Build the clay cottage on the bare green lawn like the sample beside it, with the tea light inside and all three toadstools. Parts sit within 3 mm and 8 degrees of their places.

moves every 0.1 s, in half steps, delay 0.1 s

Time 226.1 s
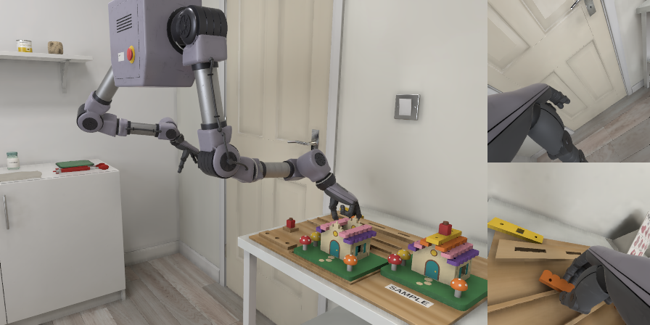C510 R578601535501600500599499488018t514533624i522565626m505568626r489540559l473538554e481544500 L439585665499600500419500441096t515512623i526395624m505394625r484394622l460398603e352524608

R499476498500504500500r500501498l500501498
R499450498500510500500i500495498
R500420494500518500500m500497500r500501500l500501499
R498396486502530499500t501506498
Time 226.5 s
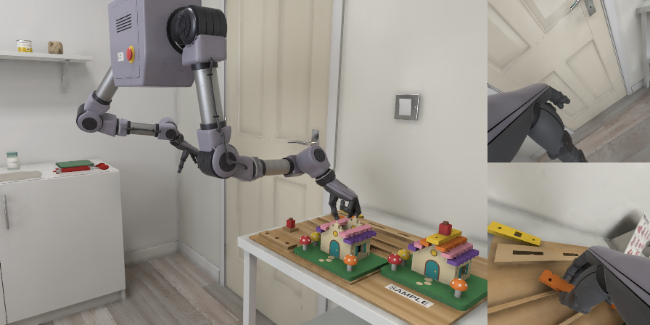C510 R578596534501600500599499485017t515533624i522564625m505566625r488542556l473539552e480544500 L439585665499600500419500441096t515512623i526395624m505394625r484394622l460398603e352524608

R494396458500538497500t501508498r500501500
R486412425499544498500
R479440395500548500500
R477468380500550500500m500497499
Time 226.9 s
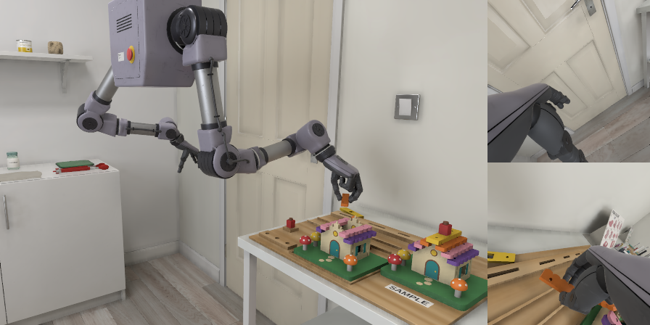C510 R576576526502600501592498462017t515533624i522564625m505565626r488543556l472540551e481544498 L439585665499600500419500441096t515512623i526395624m505394625r484394622l460398603e352524608

R477484373499550498500
R477490373499550498500
R475492372500548497500
R477496373499542498500
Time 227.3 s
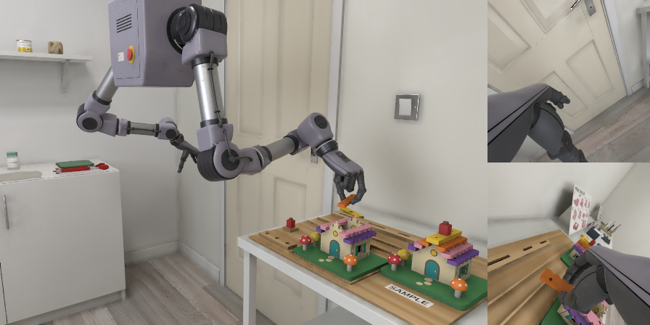C510 R571571498504600500570498429017t515533624i522564625m505565626r488543556l472540551e483539470 L439585665499600500419500441096t515512623i526395624m505394625r484394622l460398603e351524608

R479506392499534498500
R485520421500524500500
R491528455500514500500
R496522480
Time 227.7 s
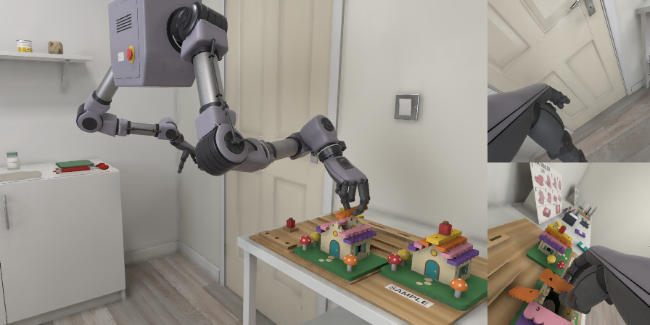C510 R568573480505600500555497416017t515533624i522564625m505565626r488543556l472540551e485530453 L439585665499600500419500441096t515512623i526395624m505394625r484394622l460398603e351524608

R499512496
hold
hold
hold
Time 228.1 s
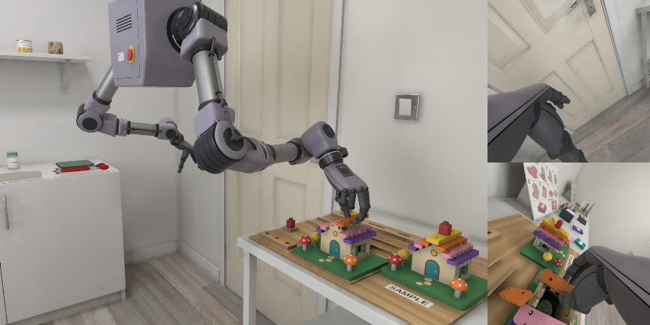C510 R567576477505600499552497415017t515533624i522564625m505565626r488543556l472540551e484529451 L439585665499600500419500441096t515512623i526395624m505394625r484394622l460398603e352524608

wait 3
R500502500500498503500
R501504502500498506500
R501504502500498506500
R501504502500498506500
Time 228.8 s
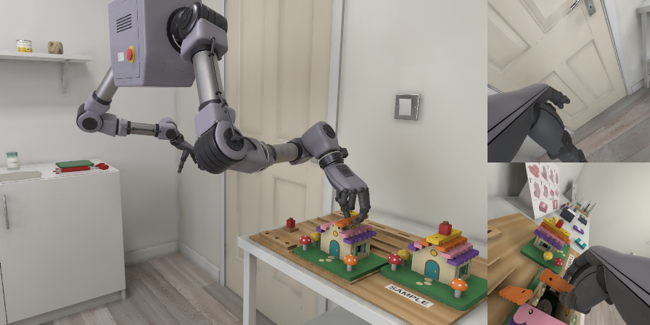C510 R567576477503600499553498415017t515533624i522564625m505565626r488543556l472540551e485529452 L439585665499600500419500441096t515512623i526395624m505394625r484394622l460398603e352524608

R500504500500498506500
R501506502
R501508502
R498508501
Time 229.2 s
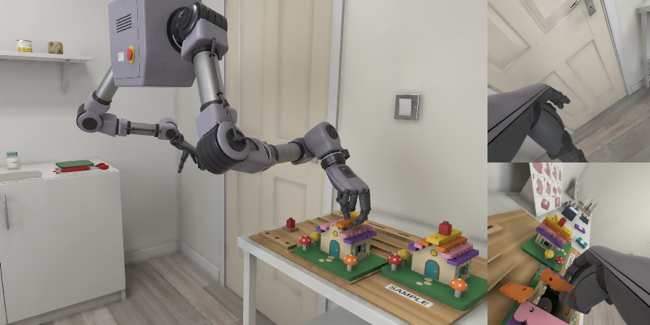C510 R567577477499600499554499416017t515533624i522564625m505565626r488543556l472540551e486530453 L439585665499600500419500441096t515512623i526395624m505394625r484394622l460398603e352524608

R500506500
R500506500
R500506500
R500508500
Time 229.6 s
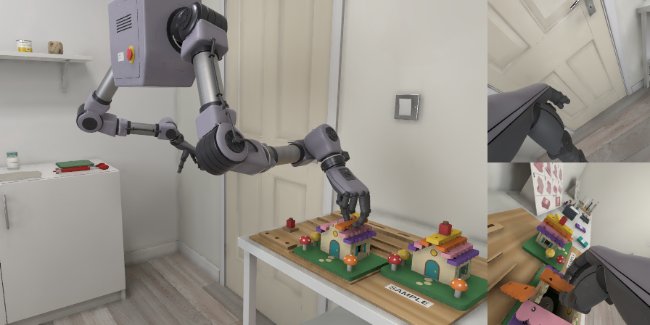C510 R567579477499600499554499416017t515533624i522564625m505565626r488543556l472540551e485530454 L439585665499600500419500441096t515512623i526395624m505394625r484394622l460398603e352524608

R500508500
R500506500
hold
hold
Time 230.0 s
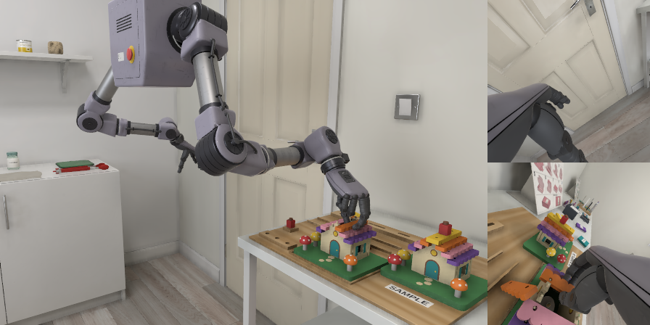C510 R567580477500600499554499416017t515533624i522564625m505565625r488543556l472540551e484531454 L439585665499600500419500441096t515512623i526395624m505394625r484394622l460398603e352524608

R500500500t501504499i500498500m500499500
Rt500501500i500501500m500500501
Rt500499500m500501500
R500500500
Rt500499500i500501500m500502500
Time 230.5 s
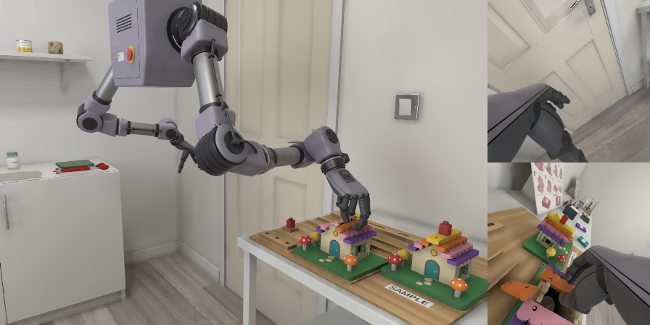C510 R567580477499600499554499416020t515531624i522565625m505566626r488543556l472540551e485531454 L439585665499600500419500441096t515512623i526395624m505394625r484394622l460398603e352524608

Rt500499500m500502500
Rt500498500i500502500
Ri500501500
R500498500t500497500r500499502l500499502
R500492500m500499500r500499505l500499504
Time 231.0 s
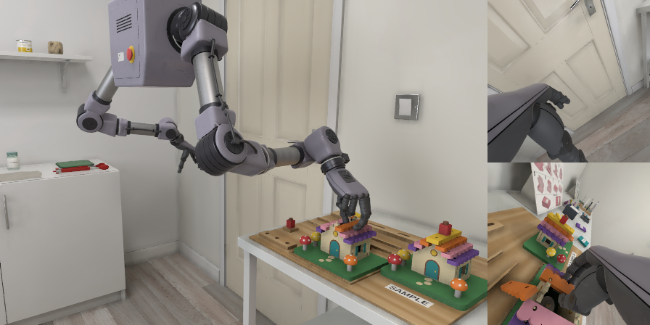C510 R567580477499600499554499416024t515529624i522567625m505568626r488543557l472539552e485531454 L439585665499600500419500441096t515512623i526395624m505394625r484394622l460398603e352524608

R500484500t500498500r500498506l500498505
R500464500r500498506l500499505
R500448500r500499504l500499504
R500454500r500500503
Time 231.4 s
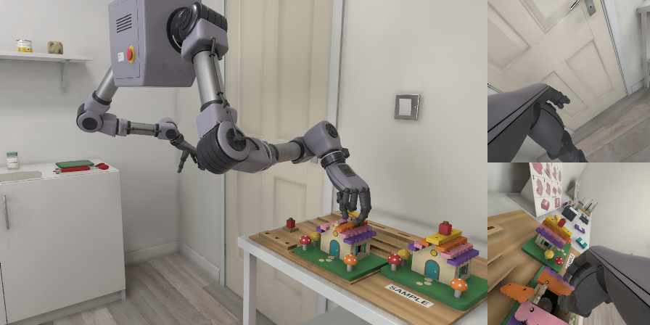C510 R567575478500600499554499416025t515527624i522567625m505567626r489540564l473538557e486529452 L439585665499600500419500441096t515512623i526395624m505394625r484394622l460398603e352524608

R500474500r500500502
hold
R500498500
hold
